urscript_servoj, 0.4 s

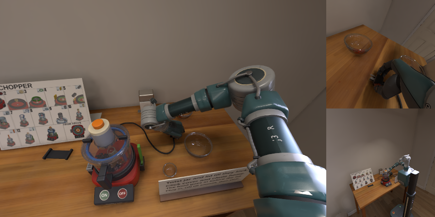R joints 100 23 -122 102 -105 96 -5, 524 -122 25, 22 -1 -98, -1 -100 1, 26, tips 16 27 124, 24 68 125, 7 68 125, -10 43 56, -22 42 51. Torso joints 684. Base. Camera 137 -15 553, 74 -11 -67, -15 -99 0
servoj([1.7379, 0.3963, -2.1255, 1.7820, -1.8327, 1.6760, -0.0952])
rq_move(187)
set_thumb([0.016, 0.027, 0.124])
set_index([0.024, 0.068, 0.125])
set_middle([0.007, 0.068, 0.125])
set_ring([-0.010, 0.043, 0.056])
set_little([-0.022, 0.042, 0.051])
set_torso([0.684])
set_base([0.000, 0.000, 0.0000])

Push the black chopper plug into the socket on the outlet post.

rq_move(227)
set_thumb([0.019, 0.059, 0.111])
set_index([0.022, 0.050, 0.119])
set_middle([0.006, 0.052, 0.118])
set_ring([-0.010, 0.043, 0.055])
set_little([-0.021, 0.041, 0.052])
